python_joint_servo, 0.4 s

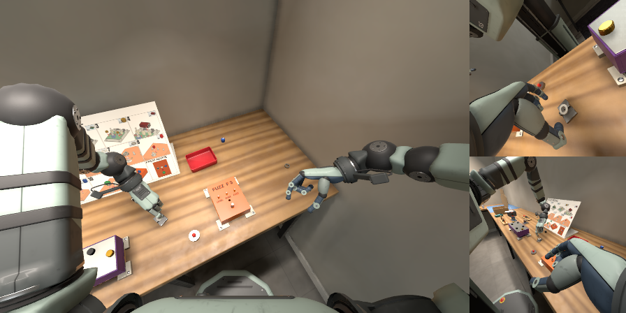R joints 157 47 -3 125 -17 -51 -42, 315 -161 231, -63 44 -64, 58 82 0, 28, tips 13 11 105, 13 67 105, 5 36 62, -8 34 55. L joints 122 10 -28 103 -52 -45 -125, 361 273 58, -1 -1 -100, 58 81 -2, 36, tips 13 -7 95, 13 -75 101, 5 -37 62, -8 -34 55. Torso joints 739. Base. Head 0 52. Camera 130 0 646, 62 0 -79, 0 -100 0
right.servo_j([2.735, 0.827, -0.060, 2.182, -0.291, -0.885, -0.728])
right.gripper.move(0.028)
right.move_thumb(0.013, 0.011, 0.105)
right.move_index(0.013, 0.067, 0.105)
right.move_middle(0.005, 0.036, 0.062)
right.move_ring(-0.008, 0.034, 0.055)
left.servo_j([2.124, 0.182, -0.491, 1.806, -0.901, -0.794, -2.186])
left.gripper.move(0.036)
left.move_thumb(0.013, -0.007, 0.095)
left.move_index(0.013, -0.075, 0.101)
left.move_middle(0.005, -0.037, 0.062)
left.move_ring(-0.008, -0.034, 0.055)
torso.move(0.739)
base.move(0.000, 0.000, 0.000)
head.move(0.000, 0.900)

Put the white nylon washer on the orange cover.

right.move_index(0.013, 0.068, 0.105)
left.servo_j([2.121, 0.188, -0.488, 1.801, -0.905, -0.797, -2.184])
left.gripper.move(0.024)
left.move_thumb(0.013, -0.014, 0.091)
left.move_index(0.014, -0.064, 0.091)
left.move_ring(-0.008, -0.033, 0.054)
head.move(-0.002, 0.899)
